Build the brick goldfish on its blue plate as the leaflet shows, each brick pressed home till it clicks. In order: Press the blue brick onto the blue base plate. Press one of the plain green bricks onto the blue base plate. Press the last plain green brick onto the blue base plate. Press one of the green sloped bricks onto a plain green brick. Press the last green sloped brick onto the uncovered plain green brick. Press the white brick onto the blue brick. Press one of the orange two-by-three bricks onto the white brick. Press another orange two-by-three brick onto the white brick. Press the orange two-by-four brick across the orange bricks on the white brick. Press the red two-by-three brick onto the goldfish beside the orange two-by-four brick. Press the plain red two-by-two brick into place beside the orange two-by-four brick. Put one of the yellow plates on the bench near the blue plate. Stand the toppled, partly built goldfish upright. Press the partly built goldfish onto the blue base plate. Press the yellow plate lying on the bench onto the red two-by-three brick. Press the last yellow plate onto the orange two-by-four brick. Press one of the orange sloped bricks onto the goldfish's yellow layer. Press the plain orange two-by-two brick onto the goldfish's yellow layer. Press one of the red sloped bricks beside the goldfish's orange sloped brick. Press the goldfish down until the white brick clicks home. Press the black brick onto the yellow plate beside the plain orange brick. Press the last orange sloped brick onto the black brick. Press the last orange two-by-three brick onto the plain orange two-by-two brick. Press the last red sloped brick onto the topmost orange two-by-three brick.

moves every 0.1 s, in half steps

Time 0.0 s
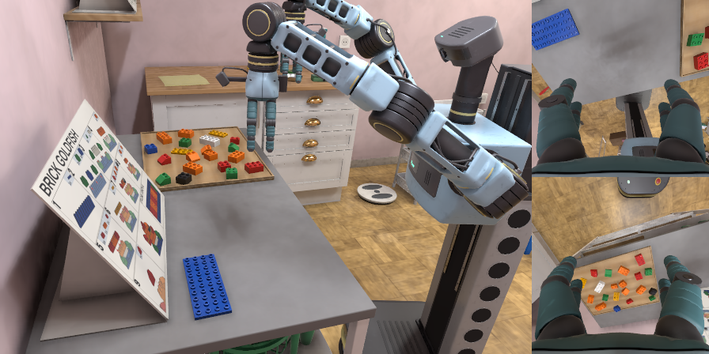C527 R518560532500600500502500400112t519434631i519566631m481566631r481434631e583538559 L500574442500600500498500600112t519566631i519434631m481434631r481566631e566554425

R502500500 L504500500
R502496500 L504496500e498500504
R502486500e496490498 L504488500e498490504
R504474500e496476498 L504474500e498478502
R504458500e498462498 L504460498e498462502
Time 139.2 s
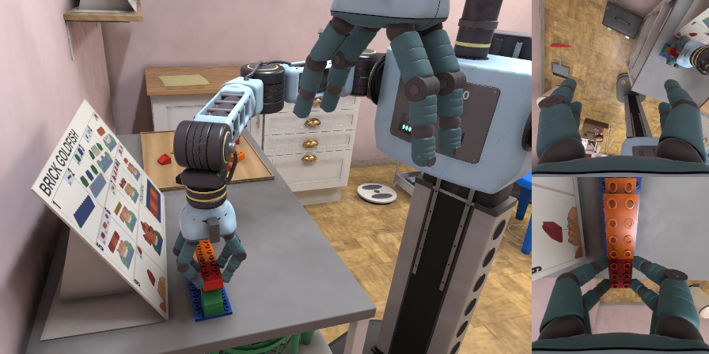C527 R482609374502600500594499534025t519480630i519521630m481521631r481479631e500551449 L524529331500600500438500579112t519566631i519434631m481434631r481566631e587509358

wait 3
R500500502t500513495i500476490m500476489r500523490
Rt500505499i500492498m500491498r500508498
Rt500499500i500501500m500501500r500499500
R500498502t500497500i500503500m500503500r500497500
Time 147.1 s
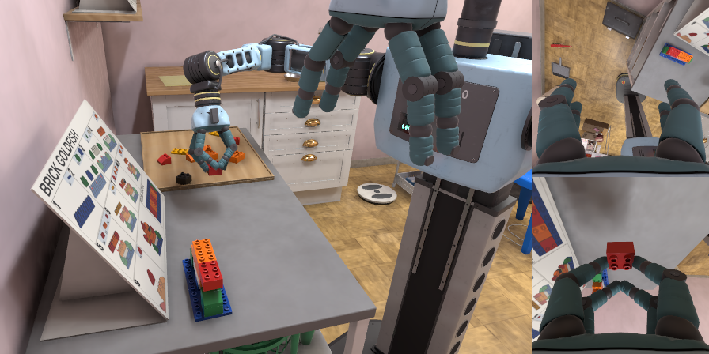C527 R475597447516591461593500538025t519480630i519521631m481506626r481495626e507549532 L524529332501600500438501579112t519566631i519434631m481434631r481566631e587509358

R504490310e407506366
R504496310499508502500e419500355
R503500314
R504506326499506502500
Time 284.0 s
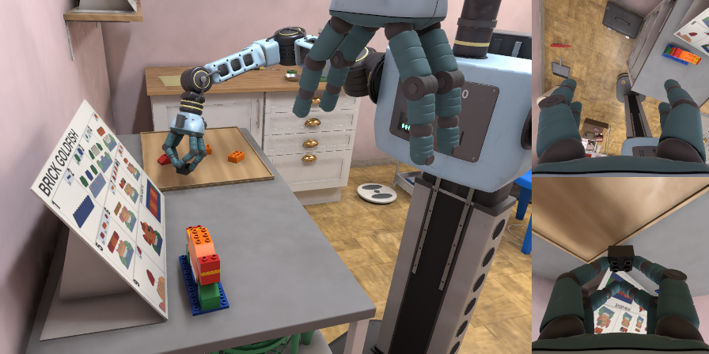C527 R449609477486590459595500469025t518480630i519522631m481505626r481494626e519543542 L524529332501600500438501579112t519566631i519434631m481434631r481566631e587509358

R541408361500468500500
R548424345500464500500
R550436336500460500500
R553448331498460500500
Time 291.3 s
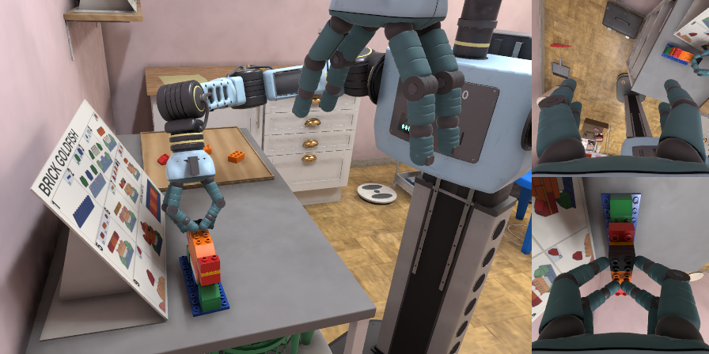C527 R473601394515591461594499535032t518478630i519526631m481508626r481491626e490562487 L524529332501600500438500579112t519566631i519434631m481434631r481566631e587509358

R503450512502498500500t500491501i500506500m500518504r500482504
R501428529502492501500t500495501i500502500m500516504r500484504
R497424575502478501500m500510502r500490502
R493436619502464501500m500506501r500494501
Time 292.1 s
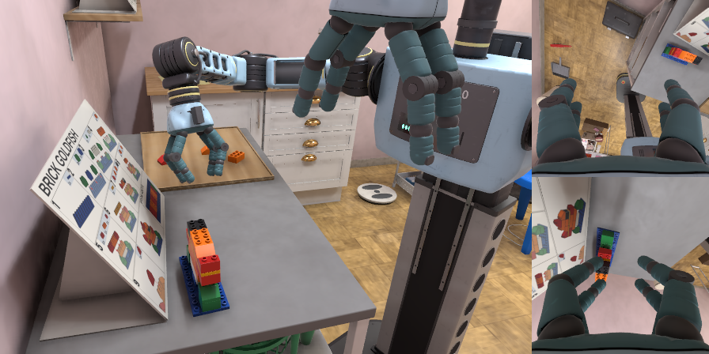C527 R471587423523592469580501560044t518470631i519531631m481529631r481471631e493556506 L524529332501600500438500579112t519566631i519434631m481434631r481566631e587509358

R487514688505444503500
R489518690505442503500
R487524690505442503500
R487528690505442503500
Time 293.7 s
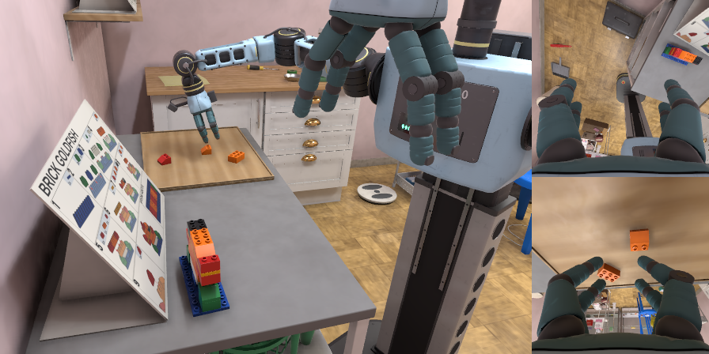C527 R460610534530595505480502598044t518470631i519531631m481529631r481470631e519543542 L524529332501600500438500579112t519566631i519434631m481434631r481566631e587509358

R498526552
hold
hold
hold
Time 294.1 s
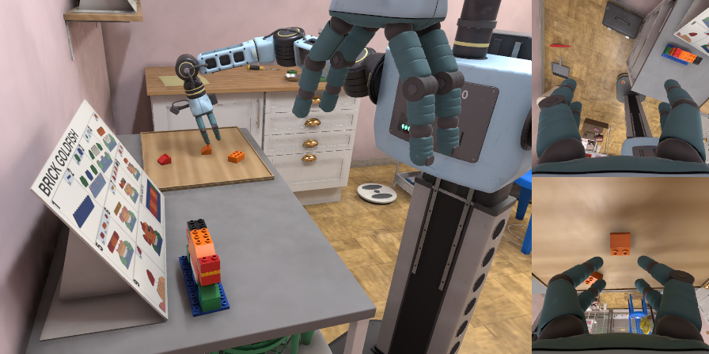C527 R459613540528596507474500597044t518470631i519531631m481529631r481470631e519543542 L524529332501600500438500579112t519566631i519434631m481434631r481566631e587509358

hold
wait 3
R503498497
hold
hold
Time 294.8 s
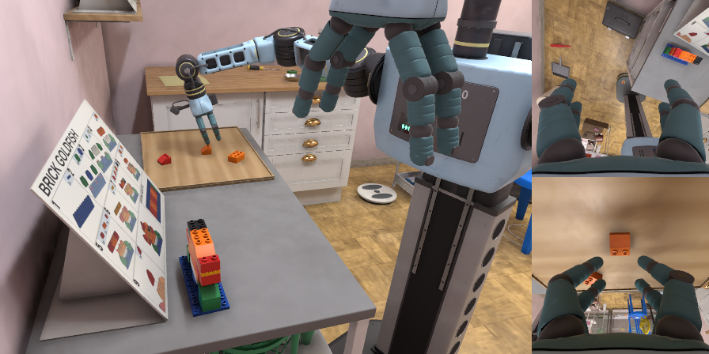C527 R459613540528596508474500596044t518470631i519531631m481529631r481470631e519543542 L524529332501600500438500579112t519566631i519434631m481434631r481566631e587509358

hold
hold
R504514499t501502500i500496499m500497500r500503500
R503530497t501507498i500488497m500489498r500511498
R503544497t500503500i500495499m500495500r500505500
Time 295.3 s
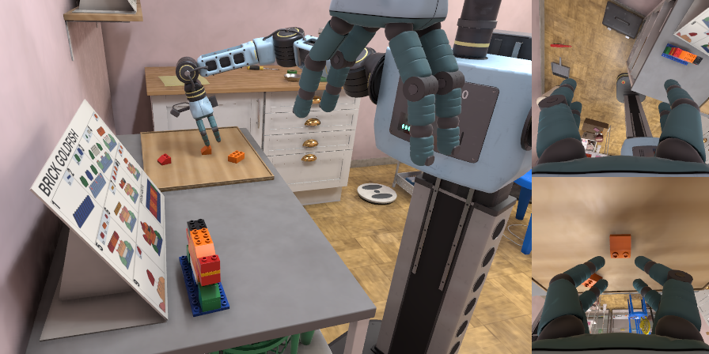C527 R459616540528596508474500596034t519474630i519524630m481524630r481476630e518544542 L524529332501600500438500579112t519566631i519434631m481434631r481566631e587509358

R501546498t500500501i500501501m500502501r500498501
R502536500m500505501r500495501
R502522501i500504501
R502510500t500499500
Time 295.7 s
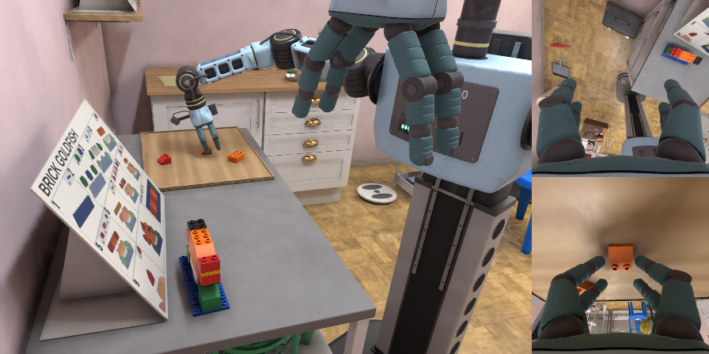C527 R459621540528596508474500596039t519472631i519527631m481527631r481472631e517545541 L524529332501600500438500579112t519566631i519434631m481434631r481566631e587509358

hold
R504500499
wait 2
Rt500506500i500494500m500494500r500506500
Rt500512500i500488500m500488500r500512500
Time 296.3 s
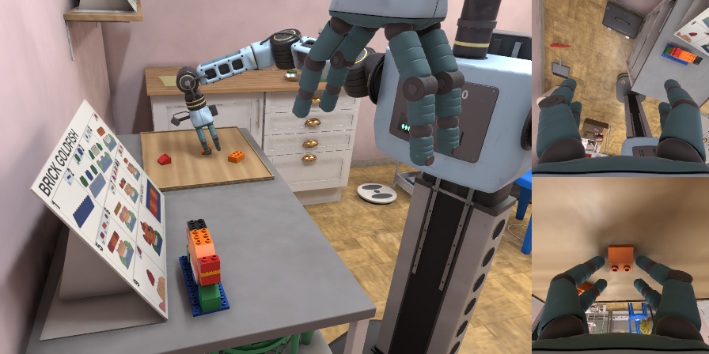C527 R459622540528596508474500596038t519473631i519527631m481527631r481473631e517545541 L524529332501600500438500579112t519566631i519434631m481434631r481566631e587509358

Rt500512500
Rt500505498i500491498m500492498r500508498
Rt500512495i500480492m500484493r500516493
Rt500519491i500469484m500476487r500524487
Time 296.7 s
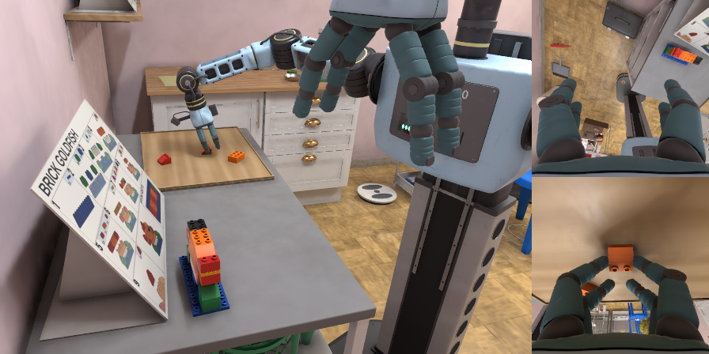C527 R459622540528596508474500596027t519479631i519522632m481514629r481486629e517545541 L524529332501600500438500579112t519566631i519434631m481434631r481566631e587509358

Rt500520491i500468484m500478488r500522488
Rt500523491i500466484m500484492r500516492
Rt500522491
hold
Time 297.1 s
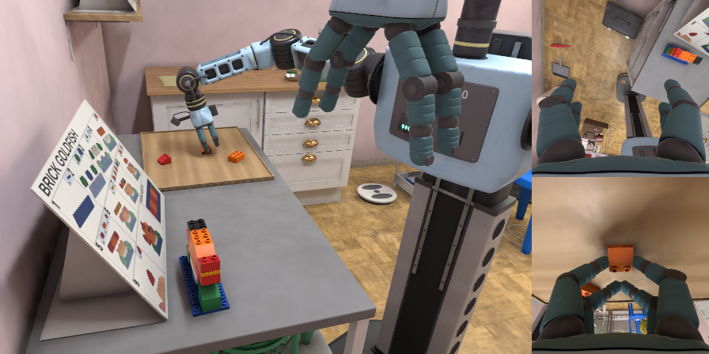C527 R459622540528596508474500596025t519480630i519521631m481505626r481495626e517545541 L524529332501600500438500579112t519566631i519434631m481434631r481566631e587509358

Ri500466483
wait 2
R503472493
R504444483500504500500
R509418444500516500500
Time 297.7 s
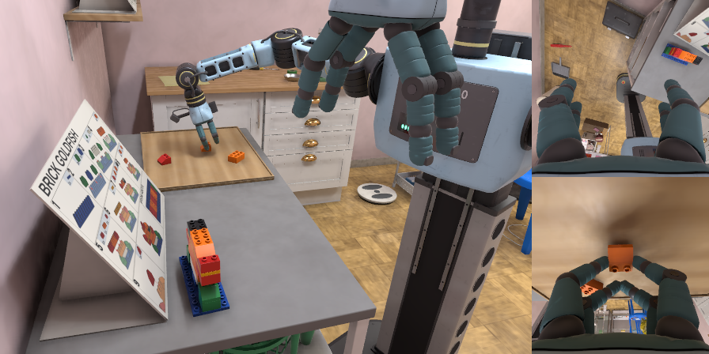C527 R459618539528596507474500597025t519480630i519521631m481505626r481495626e518544541 L524529332501600500438501579112t519566631i519434631m481434631r481566631e587509358

R516406402500528500500
R521408362500540500500
R523416336500548498500
R524430322500552498500
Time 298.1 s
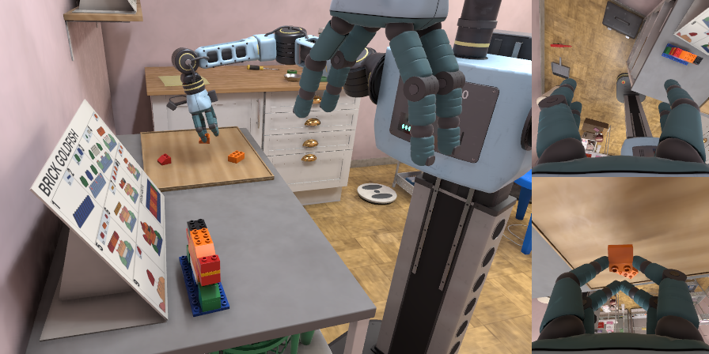C527 R462604518528596502494500600025t519480630i519521631m481505626r481495626e519543542 L524529332501600500438500579112t519566631i519434631m481434631r481566631e587509358

R524440316500554498500
R525448311498556499500
R527454309498558499500
R526460307498558499500
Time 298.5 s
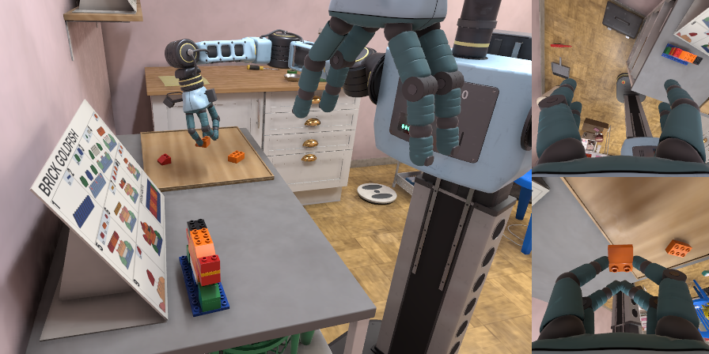C527 R465596489528596494523500597025t519480630i519521631m481505626r481495626e513546538 L524529332501600500438501579112t519566631i519434631m481434631r481566631e587509358

R526464307498558499500
R526466305498558499500e431536426
R524470305498558499500e433532415
R523472303498558500500e431526401
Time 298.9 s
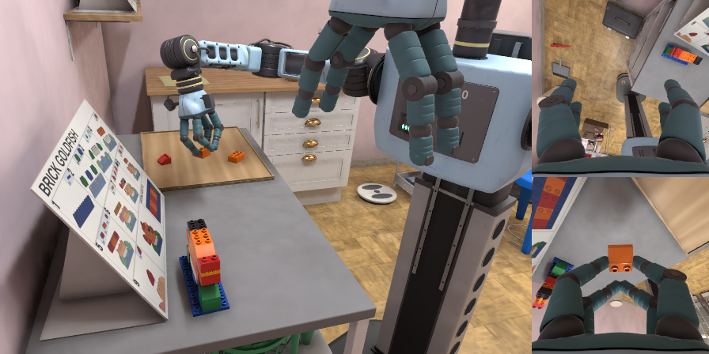C527 R468592460525596485552500586025t519480630i519521631m481505626r481495626e504551528 L524529332501600500438501579112t519566631i519434631m481434631r481566631e587509358

R523474303498558500500
R523478303498558500500
R523480303498558500500
R524484303498558500500
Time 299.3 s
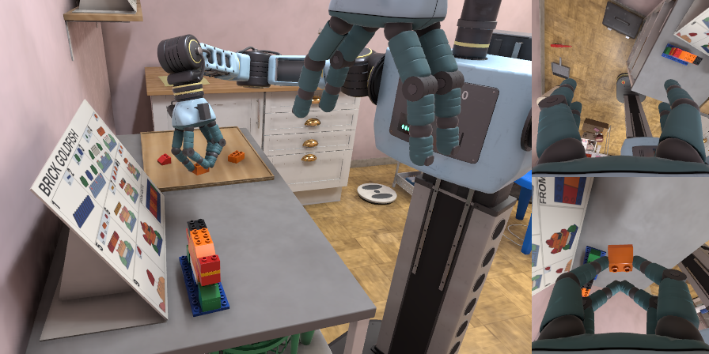C527 R470589430520596479575499567025t519480630i519521631m481505626r481495626e494555511 L524529332501600500438501579112t519566631i519434631m481434631r481566631e587510358

R524488305498558500500
R523494318498554500500
R519500337496548501500
R517508373497538503500
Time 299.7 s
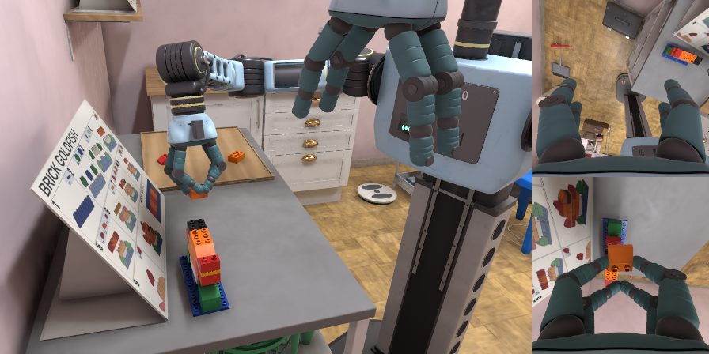C527 R473588403514596474590499544025t519480630i519521631m481505626r481495626e490556489 L524529331501600500438500579112t519566631i519434631m481434631r481566631e587509358

R513512408497528503500
R509512444499518502500
R506508472
hold
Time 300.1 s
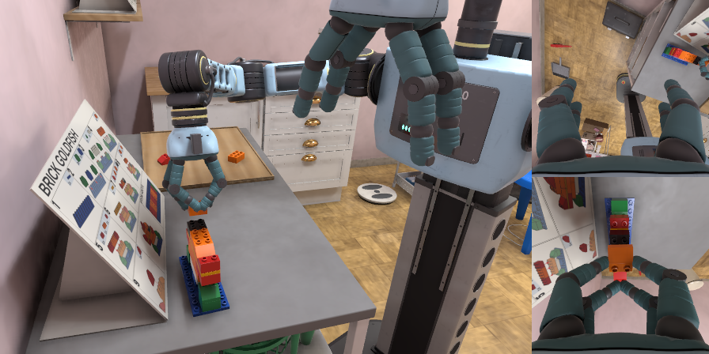C527 R474590394510596473594500535025t519480630i519521631m481505626r481495626e490556480 L524529331501600500438500579112t519566631i519434631m481434631r481566631e587509358

hold
hold
R500514500497500497500
R500526500496498493500
R500534500496498491500
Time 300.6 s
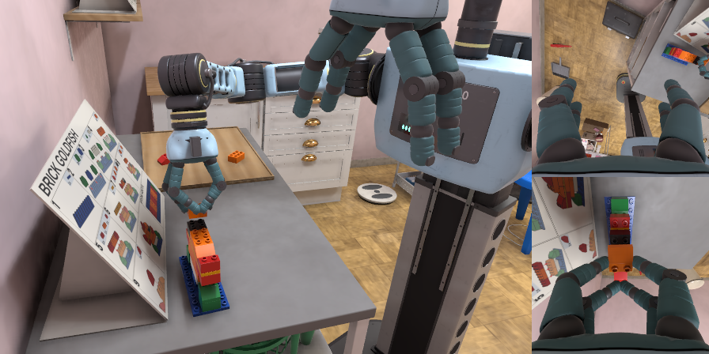C527 R474591393511595472594499535025t519480630i519521631m481505626r481495626e490557480 L524529331501600500438500579112t519566631i519434631m481434631r481566631e587509358

R500530500
R500522502t500521492i500465482m500485491
R502516501500500500500
R502510500
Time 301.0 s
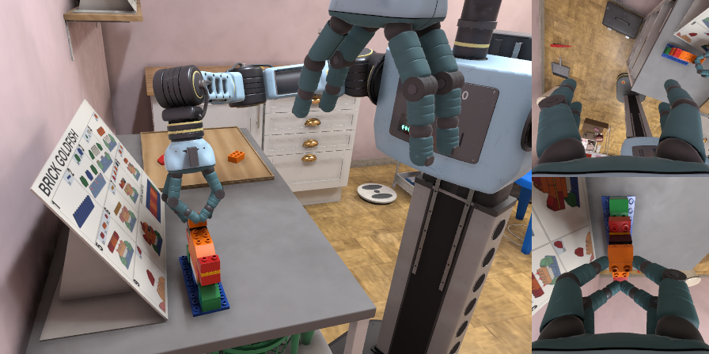C527 R474596393515595471593497535025t519480630i519521631m481505626r481495626e490559481 L524529331501600500438500579112t519566631i519434631m481434631r481566631e587509358

R504508499
R503512497
R504518493
R504524491
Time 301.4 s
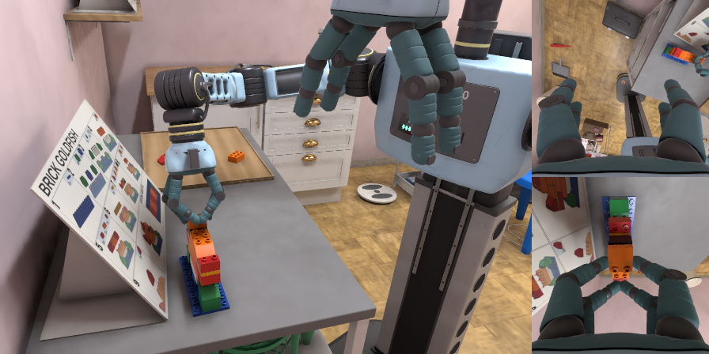C527 R474596393514595471594497535025t519480630i519521631m481505626r481495626e490559480 L524529332500600500438500579112t519566631i519434631m481434631r481566631e587509358

R504526491
R504526491t500522491i500467484
hold
R503518495
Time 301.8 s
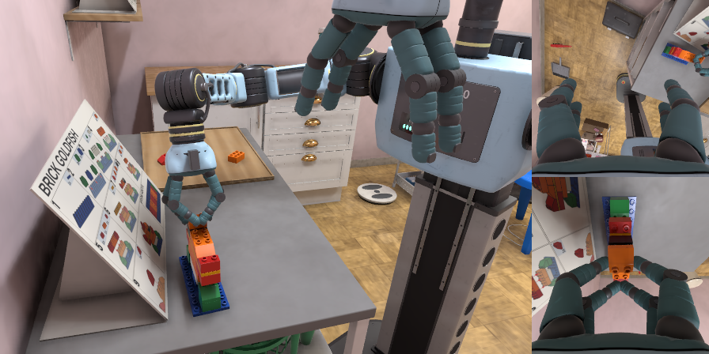C527 R474596393513595471594498535025t519481630i519522631m481505626r481495626e490559479 L525529332500600500438500579112t519566631i519434631m481434631r481566631e586510358

R504510499
R502506501
R502504501
hold
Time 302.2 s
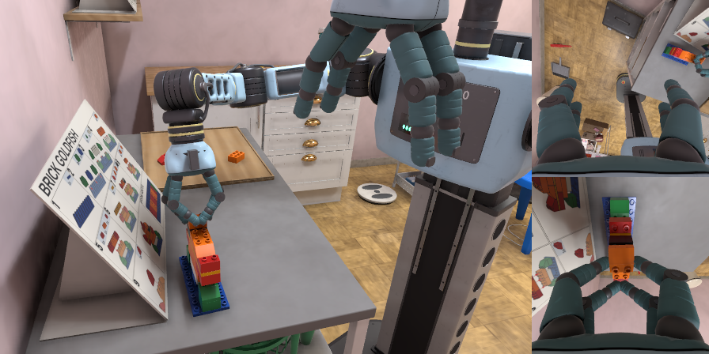C527 R473596393514595472594497535025t519481630i519522631m481505626r481495626e490559480 L524529332501600500438500579112t519566631i519434631m481434631r481566631e586510358

hold
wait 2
R504500501
R504496501
R502494501498500499500
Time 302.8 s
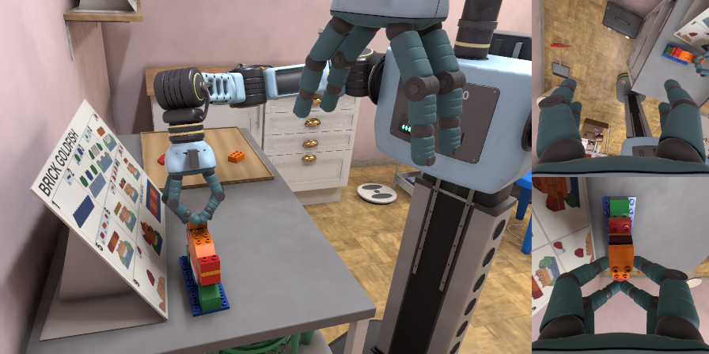C527 R474596393514595471594497535025t519481630i519522631m481505626r481495626e490559480 L524529331501600500438500579112t519566631i519434631m481434631r481566631e587510358

R502492501497500497500
R502494501
R502498501
R502504501
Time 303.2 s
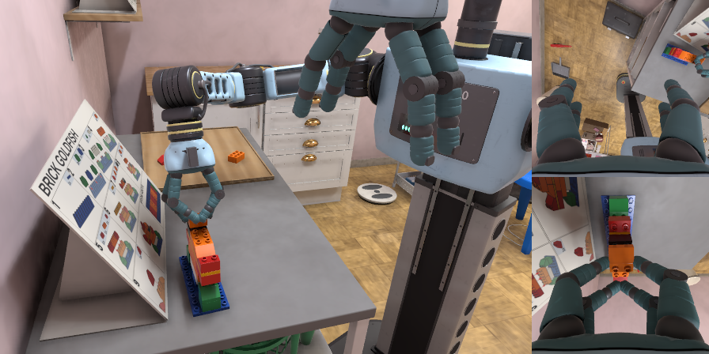C527 R474595393515594470593496535025t519481630i519522631m481505626r481495626e490559481 L524529332501600500438500579112t519566631i519434631m481434631r481566631e587509358

R502508500
R502508500
R502508500
R503514497
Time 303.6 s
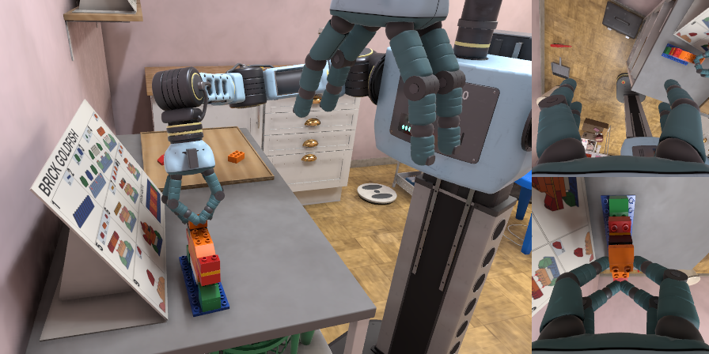C527 R474596393515594470593496535025t519481630i519522631m481505626r481495626e490559481 L524529332500600500438500579112t519566631i519434631m481434631r481566631e587509358

R503520495
R504526493
R504528491
R504528491
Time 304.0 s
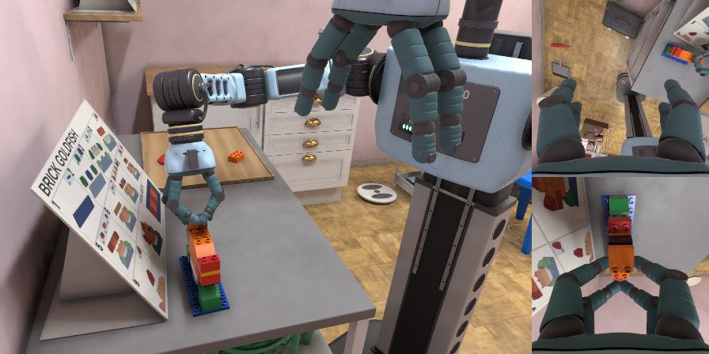C527 R474597393515594470594496535025t519481630i519522631m481505626r481495626e490560480 L525529332500600500438500579112t519566631i519434631m481434631r481566631e586510358

hold
R503512497
R502504500
R502502501
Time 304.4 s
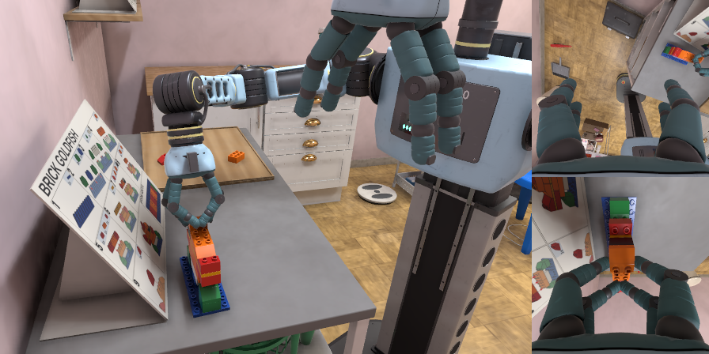C527 R474597393515594471594496535025t519482629i519523631m481505626r481495626e490560479 L524529332500600500438500579112t519566631i519434631m481434631r481566631e586510358

R501500504
hold
R503500503
hold
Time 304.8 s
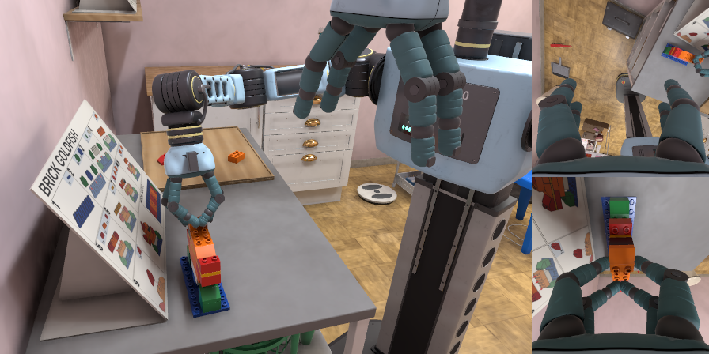C527 R474597393515594470593496535025t519482629i519523631m481505626r481495626e490560480 L524529331501600500438500579112t519566631i519434631m481434631r481566631e586510358

hold
R502500501t500516495i500473489m500488494r500512494
Rt500505498i500490497m500496498r500504498
R502498501t500499500i500501500m500501500r500499500
R502496501t500497500i500503500m500503500r500497500
R502490501t500496500i500505500m500505500r500495500
R503476503t500489501i500509500m500517503r500483503
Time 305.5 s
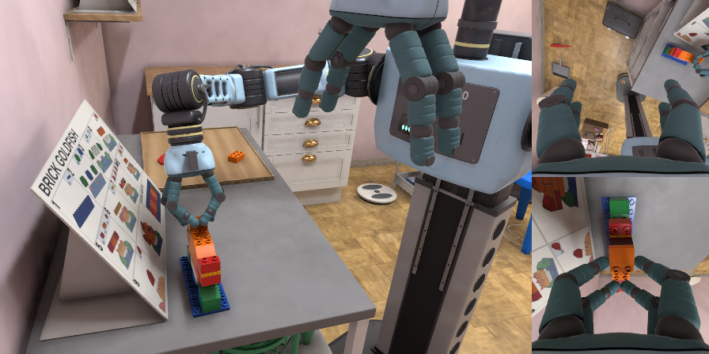C527 R473597393515594470593496535032t519478630i519526631m481508627r481491627e490560481 L524529331501600500438500579112t519566631i519434631m481434631r481566631e587509358

R503450514500504500500i500507500m500519504r500482504
R505426532502506501500t500495501i500502500m500516504r500484504
R508424578505514503500m500510502r500490502
R511440625509522502500
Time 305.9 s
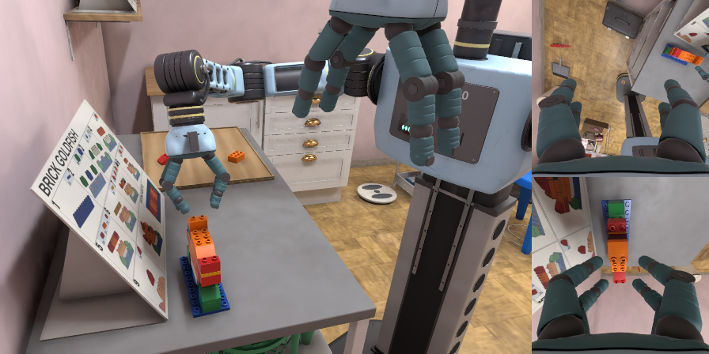C527 R474588397514595470595496532045t519470631i519531631m481527631r481473631e490557484 L524529331501600500438500579112t519566631i519434631m481434631r481566631e587509358

R512466664511530504500m500503500r500497500
R513490684513532503500
R514508692515534503500
R515520694517534502500
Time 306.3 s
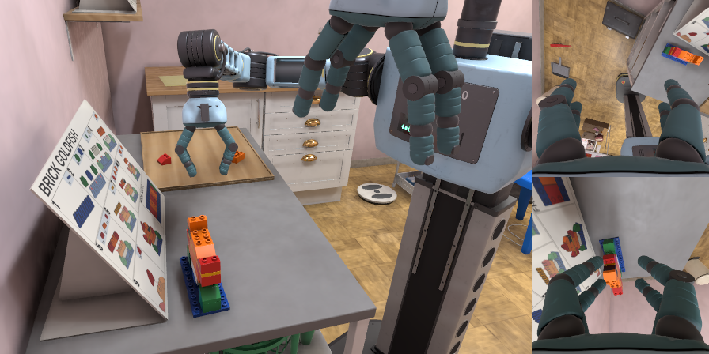C527 R475585423507596473599498516044t519470631i519531631m481529631r481471631e493554508 L524529332501600500438500579112t519566631i519434631m481434631r481566631e587509358

R517526693516534500500
R517532693516534500500
R516536691516534500500
R516540691518532500500
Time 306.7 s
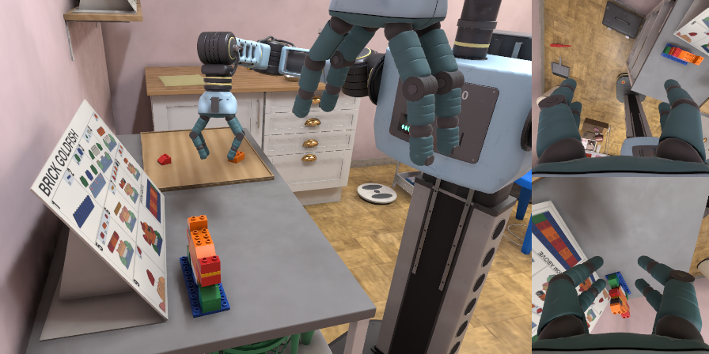C527 R476589453501598480600498498044t519470631i519531631m481530631r481470631e507549532 L524529332501600500438500579112t519566631i519434631m481434631r481566631e586510358

R516544689518532498500
R516548689516534498500e632444580
R514550690516534498500e630450564
R515552687516534498500e622456547
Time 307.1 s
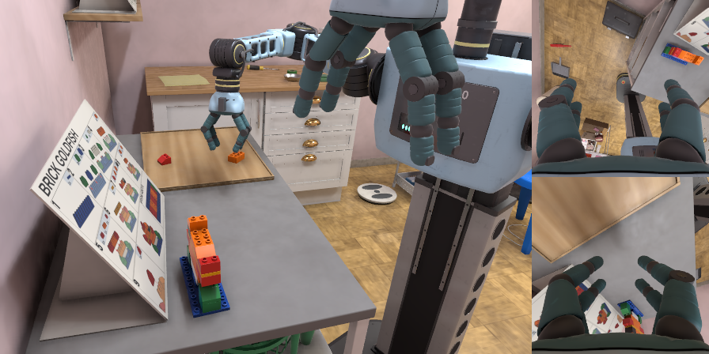C527 R478597482499599488598499480044t519470631i519531631m481530631r481470631e528539547 L524529332501600500438500579112t519566631i519434631m481434631r481566631e587510358

R515556687516534496500e611462534
R514560684516532496500e593468521
R512560674514530497500
R512560655514526497500
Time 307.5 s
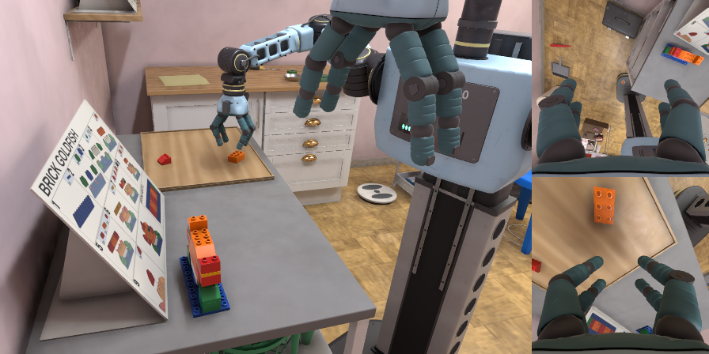C527 R479606510499600495593499464044t519470631i519531631m481530631r481470631e544534552 L524529332501600500438500579112t519566631i519434631m481434631r481566631e586510358

R510554621512522497500
R508544585
R506528550506510501500
hold
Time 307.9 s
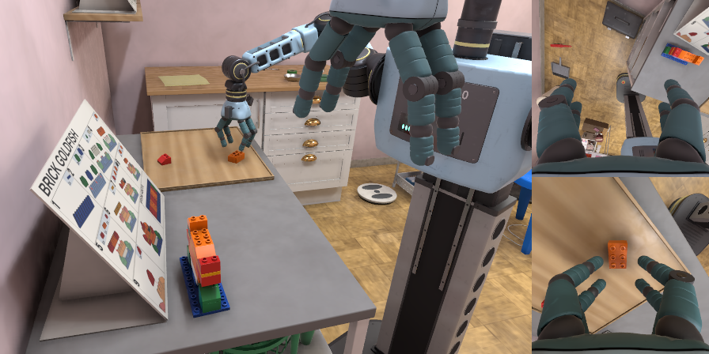C527 R480613526500600499589499455044t519470631i519531631m481530631r481470631e548532552 L524529332501600500438500579112t519566631i519434631m481434631r481566631e586510358

hold
hold
hold
hold
R502516501t500502500i500496500m500496500r500503500
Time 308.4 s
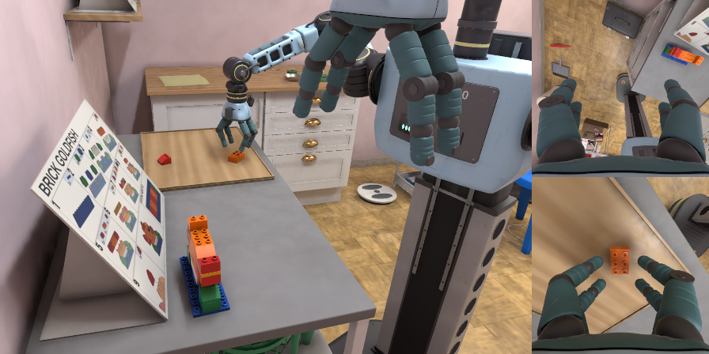C527 R481614527500600500589500454044t519470631i519531631m481530631r481470631e548532552 L524529332501600500438500579112t519566631i519434631m481434631r481566631e586510358

R502532501t500507499i500489498m500490498r500510498
R503544503t500503499i500495499m500496499r500504499
R502544501t500499500i500501500m500502500r500499500
R502534501r500496501
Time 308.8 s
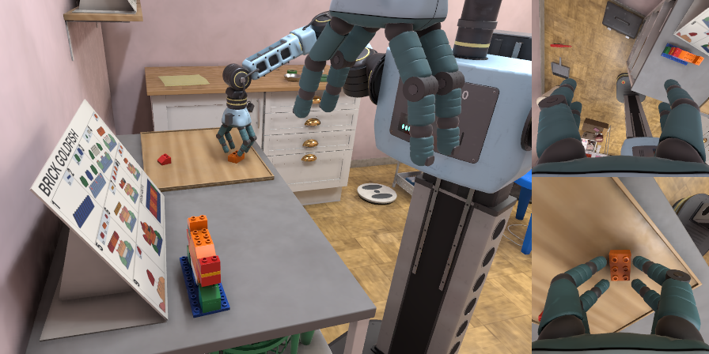C527 R480620528500600500589500454035t519474630i519525630m481525630r481475630e546533552 L524529332501600500438500579112t519566631i519434631m481434631r481566631e586510358

R504524501
Re499510502
R504504499
hold
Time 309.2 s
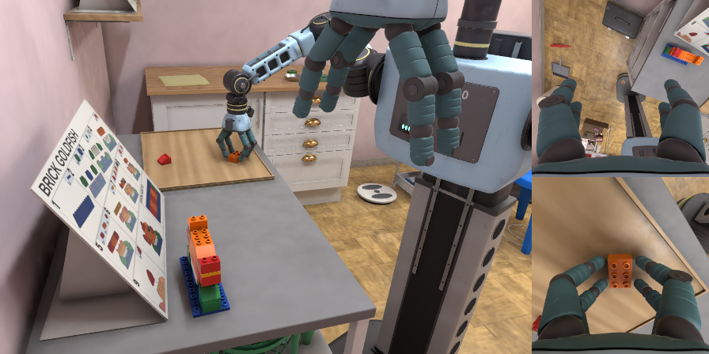C527 R481623528500600500589500454040t519472631i519528631m481528631r481473631e545534552 L524529332501600500438500579112t519566631i519434631m481434631r481566631e586510358

hold
hold
hold
Rt500511500i500488500m500489500r500511500
hold
